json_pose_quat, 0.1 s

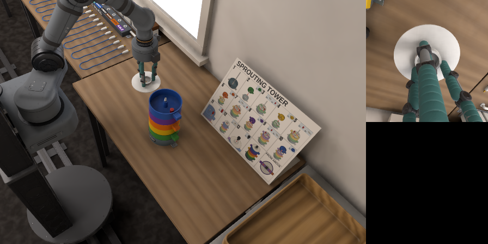R 487 -14 126, 1 0 -100, -92 39 -1, 46. Base. Camera -23 -810 1092, 41 44 -80, 79 -61 8
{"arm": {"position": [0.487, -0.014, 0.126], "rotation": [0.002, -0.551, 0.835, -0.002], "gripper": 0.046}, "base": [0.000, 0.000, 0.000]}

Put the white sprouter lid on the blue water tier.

{"arm": {"position": [0.482, -0.037, 0.172], "rotation": [-0.003, -0.558, 0.830, 0.001], "gripper": 0.040}}
